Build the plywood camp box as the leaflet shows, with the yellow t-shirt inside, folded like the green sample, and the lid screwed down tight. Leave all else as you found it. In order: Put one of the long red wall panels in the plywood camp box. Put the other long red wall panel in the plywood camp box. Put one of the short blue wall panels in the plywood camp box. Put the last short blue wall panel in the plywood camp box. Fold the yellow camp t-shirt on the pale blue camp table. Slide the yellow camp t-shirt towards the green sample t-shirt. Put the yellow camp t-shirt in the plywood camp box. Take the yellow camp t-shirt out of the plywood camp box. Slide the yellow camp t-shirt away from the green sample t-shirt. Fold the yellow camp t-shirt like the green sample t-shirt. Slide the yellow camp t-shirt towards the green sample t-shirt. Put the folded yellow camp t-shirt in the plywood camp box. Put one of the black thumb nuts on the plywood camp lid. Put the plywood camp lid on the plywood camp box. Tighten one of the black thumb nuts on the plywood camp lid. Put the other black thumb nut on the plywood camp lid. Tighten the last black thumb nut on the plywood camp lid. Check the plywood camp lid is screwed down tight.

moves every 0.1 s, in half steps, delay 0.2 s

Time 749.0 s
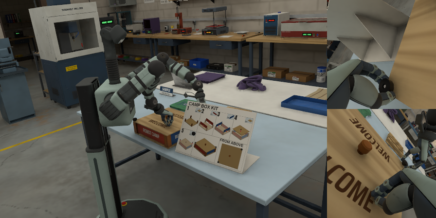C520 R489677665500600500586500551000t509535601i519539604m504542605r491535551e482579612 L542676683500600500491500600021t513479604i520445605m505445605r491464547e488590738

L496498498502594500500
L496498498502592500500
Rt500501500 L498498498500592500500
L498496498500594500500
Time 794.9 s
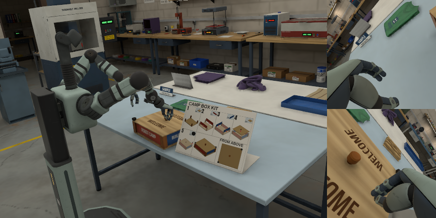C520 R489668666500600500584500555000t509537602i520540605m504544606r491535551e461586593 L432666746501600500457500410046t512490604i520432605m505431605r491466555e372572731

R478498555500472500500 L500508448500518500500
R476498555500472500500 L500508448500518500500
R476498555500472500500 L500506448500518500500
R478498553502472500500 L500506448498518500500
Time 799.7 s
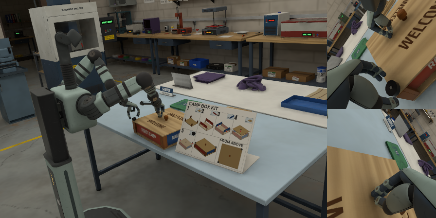C520 R476677704500600501533499594000t509535601i519539604m504543604r491535551e464594620 L433672703500600500419500442046t512490604i520432605m505431605r491466555e383571715

hold
hold
hold
hold
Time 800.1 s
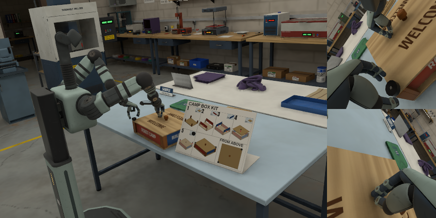C520 R476677704500600501533499594000t509535601i519539604m504543604r491535551e464594620 L433672703500600500419500442046t512490604i520432605m505431605r491466555e383571715

hold
hold
hold
hold
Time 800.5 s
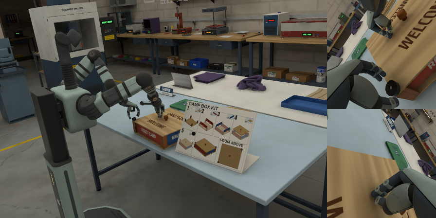C520 R476677704500600501533499594000t509535601i519539604m504543604r491535551e464594620 L433672703500600500419500442046t512490604i520432605m505431605r491466555e383571715

hold
hold
hold
hold
hold
hold
hold
hold
hold
hold
hold
hold
hold
hold
hold
hold
hold
hold
hold
hold
hold
hold
hold
hold
Rt499502500
hold
hold
Rt500502500
hold
hold
hold
hold
Rt500501499
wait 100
Rt500502500
hold
hold
hold
hold
hold
hold
hold
hold
hold
hold
hold
hold
hold
hold
hold
hold
hold
hold
Rt500501499
hold
hold
hold
hold
hold
hold
hold
hold
hold
hold
hold
hold
Rt500502499
hold
hold
Rt500502500
hold
hold
hold
hold
hold
hold
hold
hold
hold
hold
hold
hold
hold
hold
hold
hold
hold
hold
hold
hold
hold
hold
hold
hold
L498510498
L498518496
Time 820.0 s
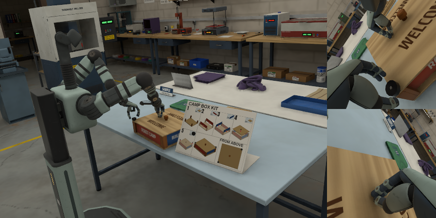C520 R476677704500600501533499594000t509535602i519539604m504543604r491535551e464594620 L433672703500600500419500442046t512490604i520432605m505431605r491466555e383571715

L498520496
L498516500
hold
L498502500
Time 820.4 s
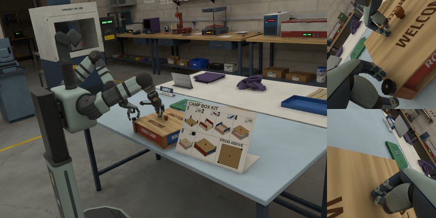C520 R476677704500600501533499594000t509535602i519539604m504543604r491535551e464594620 L433675703500600500419500442046t512490604i520432605m505431605r491466555e385573715

hold
hold
hold
hold
hold
hold
hold
hold
hold
hold
hold
hold
hold
hold
hold
hold
hold
Lm500500499
hold
hold
Lm500500501
Lm500500501
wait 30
Lm500500499
hold
hold
Lm500500501
hold
hold
hold
hold
hold
hold
hold
hold
hold
hold
Lm500499499
hold
hold
L500500500
Lm500501501
hold
hold
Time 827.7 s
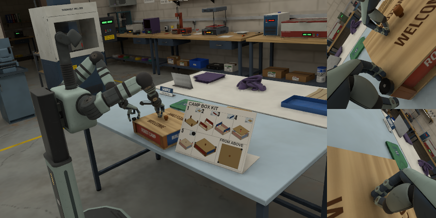C520 R476677704500600501533499594000t509535602i519539604m504543604r491535551e464594620 L433677703500600500419500442046t512490604i520432605m505431605r491466555e385574715

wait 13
Lm500500499
hold
hold
Lm500500501
Lm500500501
hold
hold
hold
hold
hold
hold
hold
Lm500499500
hold
hold
hold
hold
hold
Lt500499500i500501500m500501500
L500500498t500495500i500505500m500504500
Lm500505500
Lt500495500i500505500m500505500
Lt500496500i500505500m500505500
Lt500496500i500505500m500505500
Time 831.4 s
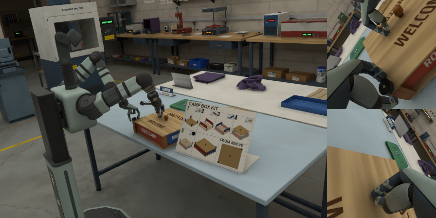C520 R476677704500600501533499594000t509535602i519539604m504543604r491535551e464594620 L433677702500600500419500442039t513487604i520435605m505434605r491466555e386574714

Lt500496500i500505500m500505500
Lt500496500i500505500m500505500
Lt500496500i500505500m500505500
Lt500496500i500505500m500505500
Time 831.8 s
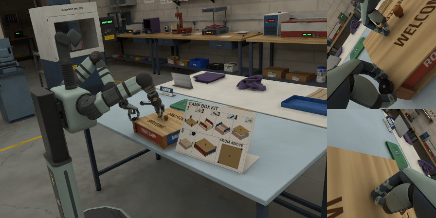C520 R476677704500600501533499594000t509535602i519539604m504543604r491535551e464594620 L433677702500600500419500442029t513482605i520441605m505440605r491466555e386574714

Lt500495499i500502499m500502499
Lt501486496i499506498m500506497r500500498
Lt502477492i498510496m499510495
Lt502475491i498512496m499511495r500500497
Li498513496m500512496
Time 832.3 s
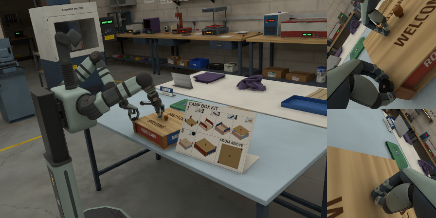C520 R476677704500600501533499594000t509535602i519539604m504543604r491535551e464594620 L433677702500600500419500442023t513479604i520444605m505444605r491466554e386574714

L498498500r500500498
Lm500511496r500500498
Lr500500498
Lt502477492r500500498
Lt501484495i499510497m500508497r500499498
Lr500499498
hold
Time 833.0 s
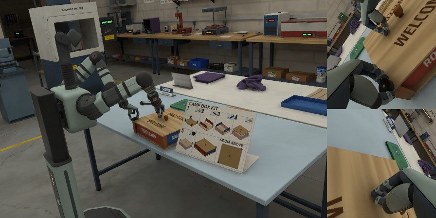C520 R476677704500600501533499594000t509535602i519539604m504543604r491535551e464594620 L433677702500600500419500442022t513478604i520444605m505444605r491466549e386574714

Lr500499498
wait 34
Lt502483496i497511497r500499500
hold
hold
hold
hold
hold
hold
hold
hold
hold
hold
hold
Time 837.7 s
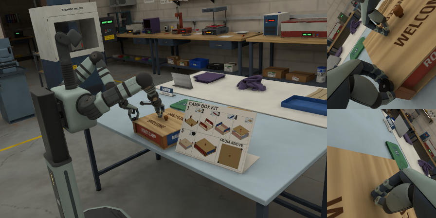C520 R476677704500600501533499594000t509534602i519539604m504542604r491535551e464594620 L433677702500600500419500442022t513479605i520444605m505444605r491463547e386574714

hold
hold
hold
hold
hold
hold
hold
Lt501483495i499510497
hold
hold
hold
hold
hold
hold
Rt500501499
hold
hold
Rt500502499
hold
hold
hold
hold
hold
hold
hold
hold
hold
Lt500483495
hold
hold
hold
Rt500503500
hold
hold
hold
hold
hold
hold
hold
hold
Rt500502499
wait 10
L498500500500504500500
L498500500500520500500e489506529
L498498500500540500500
L498500500500550500500t500480494i499511497m500509497
L498500500500548500500t499478492i499512496m500510496
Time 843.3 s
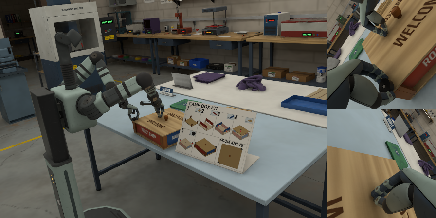C520 R476677704500600501533499594000t509535602i519539604m504543604r491535551e464594620 L433677702500600500415500447022t513479605i520444605m505444605r491463547e385574717

L498498500500530500500t498476491i498513496m500511495
hold
Lt496477491
hold
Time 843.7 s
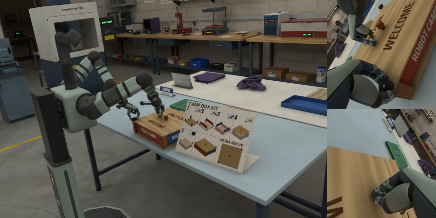C520 R476677704500600501533499594000t509535602i519538604m504542604r491535551e464594620 L433677702500600500403500475020t516478604i520445605m505445605r491463547e378575728

hold
hold
hold
hold
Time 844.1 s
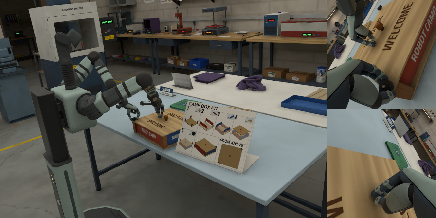C520 R476677704500600501533499594000t509535602i519539604m504543604r491535551e464594620 L433677702500600500403500476021t515478604i519445605m505445605r491463547e378575728

L498498502500502500500t496477491i499512496
hold
hold
hold
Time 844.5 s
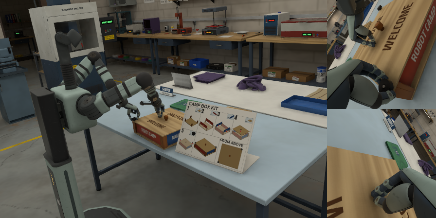C520 R476677704500600501533499594000t509535602i519539604m504543604r491535551e464594620 L433677702500600500403500476021t514478604i519445605m505445605r491463547e378575728

hold
Lt495477492m500511496
hold
hold
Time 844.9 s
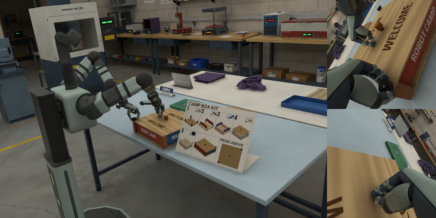C520 R476677704500600501533499594000t509535602i519539604m504543604r491535551e464594620 L433677702500600500403500476021t514478604i520445605m505445605r491463547e378575728

hold
hold
hold
hold
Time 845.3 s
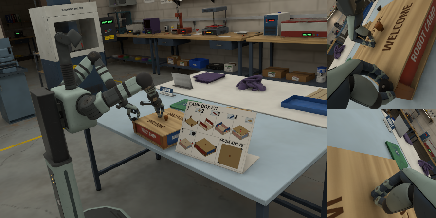C520 R476677704500600501533499594000t509535602i519539604m504543604r491535551e464594620 L433677702500600500403500476021t513478604i520445605m505444605r491463547e378575728

hold
hold
hold
hold
hold
hold
hold
hold
hold
hold
hold
hold
hold
hold
hold
hold
hold
hold
hold
hold
hold
hold
hold
hold
Lt495476491
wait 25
L498500502500532500500
L498500502500558500500
R498510496496500500500 L497498504500542498500
L498498504500518498500
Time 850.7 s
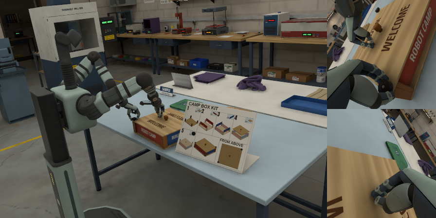C520 R476677704500600502533498594000t509535602i519539605m504543604r491535551e464594620 L433677702500600500401500485020t512478604i520446605m505445605r491463547e376576731

hold
hold
L498500502500528502500t491477491m500511495
L498500502500550500500
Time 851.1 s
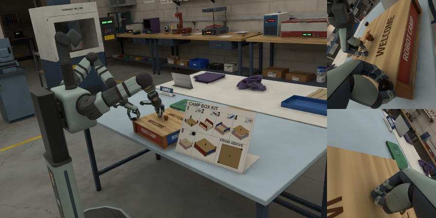C520 R476677704500600501533499594000t509535602i519539605m504543604r491535551e464593620 L433677702501600500400501504020t515478604i520445605m505445605r491463547e372578737

L498498504500540498500
hold
hold
hold
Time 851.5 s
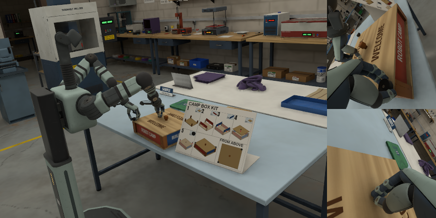C520 R476677704500600501533499594000t509535602i519539604m504542604r491535551e464593620 L433677702501600500403501526020t517477604i519445605m504445605r491463547e369580742

L498500502500516500500e491512513
L498500504500530500500
L498498504500534500500
L498500504500530500500
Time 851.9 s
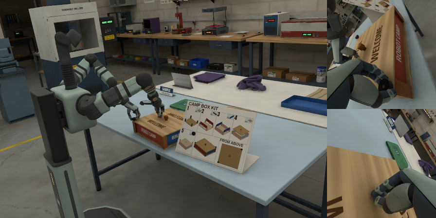C520 R476677704500600501533499594000t509535602i519539604m504543604r491535551e464594620 L433677702501600500405501530020t518477604i519445605m504445605r491463547e368581743

L498500502500520500500
hold
hold
Lt491483494i500510497m501508496
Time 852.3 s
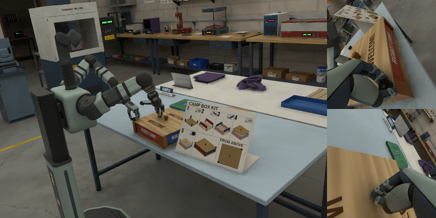C520 R476677704500600501533499594000t509535602i519539604m504543604r491535551e464594620 L433677702501600500412501548019t520476604i519444605m504446604r491463547e366583745

Lt496494499i500503499m501503499
Lt499500500i500499500m500499500
Lt498501500
Lt498501500m500499500
Lt498501500i499500500m500499500
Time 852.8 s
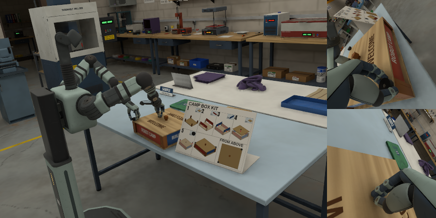C520 R476677704500600501533499594000t509535602i519539604m504542604r491535551e464594620 L433677703501600500413501548021t523477604i520442605m504445605r491463547e366583745

Lt498503500i500498500m500497500
Lt495508500i500493500m500493500r500501502
L500500500t492513500i501488500m501488500r500502505
Lt493513500i501484499m501488500r500502505
Li500485499m501491500r500502505
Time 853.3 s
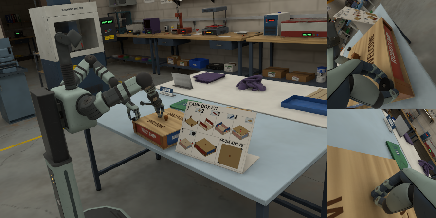C520 R476677704500600501533499594000t509535602i519539604m504542604r491535551e464594620 L433677703500600500413501549028t520481604i519440605m504441605r491464547e366583745

Li500492499r500501504
Li500501500
Li500505501r500500502
hold
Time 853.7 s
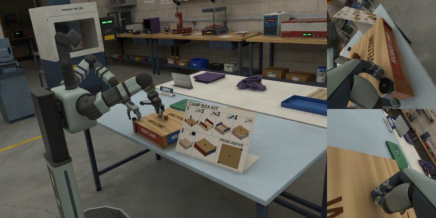C520 R476677704500600501533499594000t509535602i519539604m504542604r491535551e464594620 L433677703500600500413501549055t514493604i520423604m505429605r491466553e366583745

hold
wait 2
R497508494 L498498500
R497496494 L498492500
R497480494 L498484500
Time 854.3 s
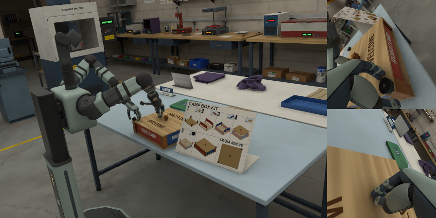C520 R476677704500600501533499594000t509535602i519539604m504542604r491535551e464594620 L433677703500600500413501549054t513494604i520428605m505428605r491466555e366583745

R500460496m500499500 L500472498
R498450498 L498466496
R496464498 L496476498
Rm500498499 L498492500
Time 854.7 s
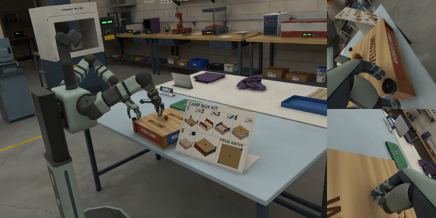C520 R476673704500600500533500594000t509535602i519540605m504544606r491535551e463591619 L433673703500600500413500549054t513494604i520428605m505428605r491466555e365581744

Rt499503500
hold
hold
hold
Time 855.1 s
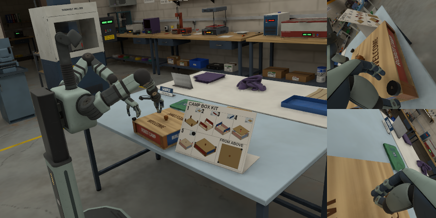C520 R475669704500600500533500594000t509535602i519540605m504543605r491535551e462588618 L433671703500600500413500549054t513494604i520428605m505428605r491466555e364579744

L496498497
hold
R498498500
hold
